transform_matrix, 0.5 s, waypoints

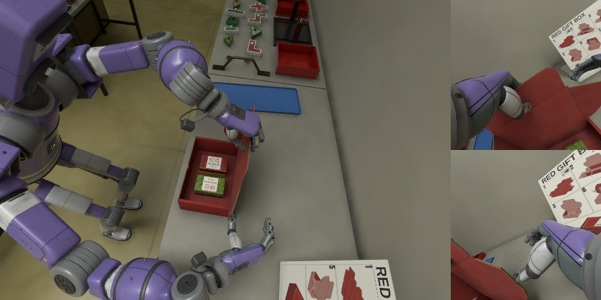R 722 -171 942, 4 95 -31, 100 -5 0, 73, tips 15 3 125, 21 91 125, 4 91 126, -12 91 121. L 679 -11 1040, 18 0 -98, -98 1 -18, 0, tips 16 -45 120, 21 -57 123, 4 -58 123, -13 -59 122. Base. Camera 644 -351 1528, -3 55 -83, 99 14 6
right matrix: 0.018 0.999 0.045 0.722 0.313 -0.048 0.949 -0.171 0.950 -0.003 -0.313 0.942; gripper: 0.073; thumb: 0.015 0.003 0.125; index: 0.021 0.091 0.125; middle: 0.004 0.091 0.126; ring: -0.012 0.091 0.121
left matrix: -0.012 -0.984 0.176 0.679 -1.000 0.011 -0.004 -0.011 0.002 -0.176 -0.984 1.040; gripper: 0.000; thumb: 0.016 -0.045 0.120; index: 0.021 -0.057 0.123; middle: 0.004 -0.058 0.123; ring: -0.013 -0.059 0.122
base: 0.000 0.000 0.000

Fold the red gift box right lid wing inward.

right matrix: 0.017 0.999 0.044 0.714 0.312 -0.047 0.949 -0.171 0.950 -0.002 -0.312 0.943; gripper: 0.074; thumb: 0.015 0.002 0.124; index: 0.021 0.090 0.125; ring: -0.013 0.091 0.122
left matrix: -0.012 -0.984 0.178 0.679 -1.000 0.011 -0.004 -0.011 0.002 -0.178 -0.984 1.032; thumb: 0.019 -0.065 0.111; index: 0.020 -0.042 0.117; middle: 0.005 -0.051 0.121; ring: -0.012 -0.053 0.120
